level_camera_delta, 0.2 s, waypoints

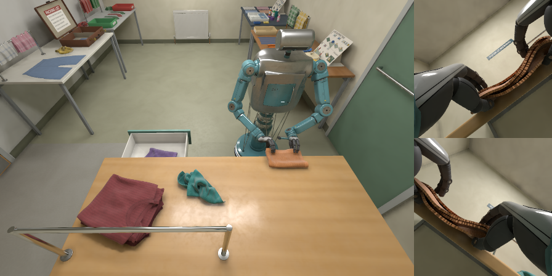R 427 972 806, 17 34 -93, 6 -94 -33, 32, tips 16 23 124, 21 70 125, 4 71 125. L 574 972 805, -16 34 -93, 6 94 34, 32, tips 15 -23 124, 21 -70 125, 4 -71 125. Base. Camera 1793, 0 72 70, 100 1 0

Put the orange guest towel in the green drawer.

R499504500500500500494t499502500i500496500m500495500 L501503500500500500493t500496500i500504500m500504500 B500500500
